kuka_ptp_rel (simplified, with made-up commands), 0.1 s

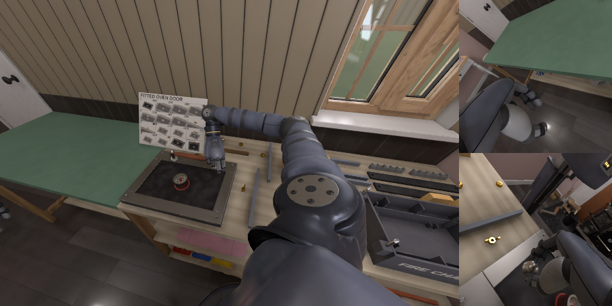R joints 62 67 -64 88 113 -107 -115, 414 -383 117, -1 1 -100, -75 66 1, 17, tips 15 29 124, 24 62 126, 7 60 125, -10 42 56, -22 42 51. L joints 74 29 -64 61 59 -63 16, 738 207 153, 0 0 -100, -97 22 0, 29, tips 15 -24 125, 24 -69 125, 6 -69 126, -10 -40 66, -21 -39 60. Torso joints 660. Base. Head -51 42. Camera 103 -65 598, 47 -57 -67, -77 -63 0

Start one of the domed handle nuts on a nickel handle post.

R: PTP_REL {A1 4.51, A2 -2.33, A3 -4.39, A4 -4.64, A5 -0.95, A6 -2.11, A7 -5.21}
R: GRIP(2.2)
L: PTP_REL {A1 -0.07, A2 0.02, A3 -0.01, A4 0.03, A5 -0.03, A6 0.07, A7 0.02}
L: GRIP(29.6)
